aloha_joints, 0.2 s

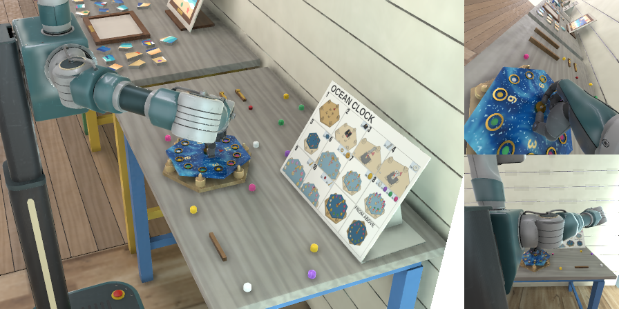R joints 96 57 -123 119 94 -29 -25, 412 -92 44, 1 -1 -100, 21 98 -1, 10, tips 18 29 106, 18 64 108, 7 45 63, -10 42 56, -22 42 51. Torso joints 733. Base. Camera -107 -1538 1049, 32 77 -55, 93 -38 0
[1.681, 0.993, -2.153, 2.084, 1.639, -0.512, -0.442, 0.11, 0.018, 0.029, 0.106, 0.018, 0.064, 0.108, 0.007, 0.045, 0.063, -0.010, 0.042, 0.056, -0.022, 0.042, 0.051, 0.733, 0.000, 0.000, 0.000]

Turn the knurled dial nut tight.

[1.638, 1.038, -2.127, 2.174, 1.172, -0.513, 0.168, 0.00, 0.018, 0.036, 0.103, 0.020, 0.053, 0.103, 0.007, 0.045, 0.063, -0.010, 0.042, 0.056, -0.021, 0.041, 0.052, 0.734, 0.000, 0.000, 0.000]
